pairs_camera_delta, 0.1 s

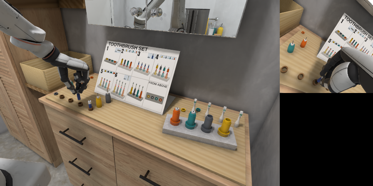R -295 -18 737, -1 87 50, 63 -38 68, 3, tips 21 52 177, 34 76 178, 9 77 178, -14 59 84, -31 58 76. Camera 455, 2 -87 -49

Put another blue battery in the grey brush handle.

position x=+17 y=-31 z=-24 rotation rx=-0.5 ry=-0.7 rz=-0.3 grip=-3 thumb thumb_x=+0 thumb_y=+7 thumb_z=-2 index index_x=-1 index_y=-4 index_z=-1 middle middle_x=+0 middle_y=-2 middle_z=-2 ring ring_x=+0 ring_y=+0 ring_z=+0 little little_x=+1 little_y=+0 little_z=+0
